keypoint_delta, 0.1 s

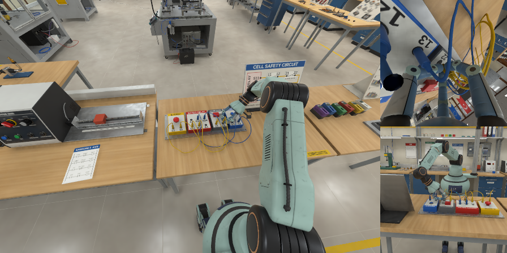R 224 645 513, -59 75 -31, -66 -66 -35, 6, tips 0 -9 142, 12 4 143, -11 4 143. Base. Camera 716, 0 81 58, 100 0 0

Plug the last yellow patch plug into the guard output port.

R501503500496496498504504502t500503498i485496491m515496491 B500500500
